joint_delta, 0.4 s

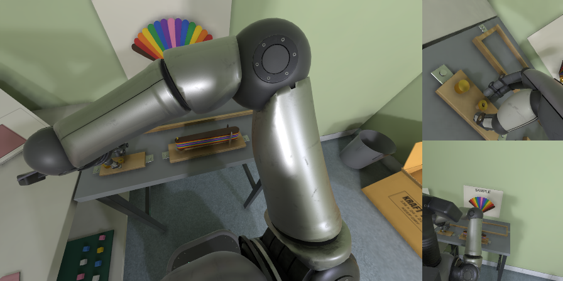R joints 140 1 70 105 -81 -71 104, 406 138 32, 0 0 -100, 100 -10 0, 26, tips 13 20 104, 20 58 105, 5 58 105, -8 34 55. Torso joints 523. Base. Camera 121 -26 389, 58 -21 -79, -34 -94 0

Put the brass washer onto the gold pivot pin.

R498498495503496505506488t500505500i500492500m500492500r500500500
